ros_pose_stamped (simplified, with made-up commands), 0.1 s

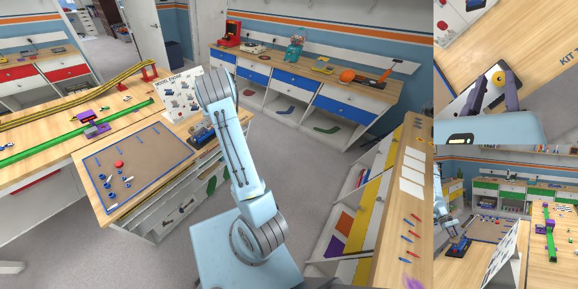R 715 -88 151, 65 -4 -76, -4 -100 1, 33. Base. Camera 14 157 696, 62 -24 -75, -35 -93 0
pose: {position: {x: 0.7153, y: -0.0881, z: 0.1515}, orientation: {x: 0.937, y: -0.017, z: 0.349, w: 0.012}}
gripper: {position: 0.0333}
base: {forward: 0.0000, left: 0.0000, turn_left: 0.000}

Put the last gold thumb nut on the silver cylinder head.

pose: {position: {x: 0.7167, y: -0.0869, z: 0.1659}, orientation: {x: 0.944, y: 0.047, z: 0.324, w: 0.031}}
gripper: {position: 0.0353}
base: {forward: -0.0001, left: 0.0001, turn_left: 0.000}
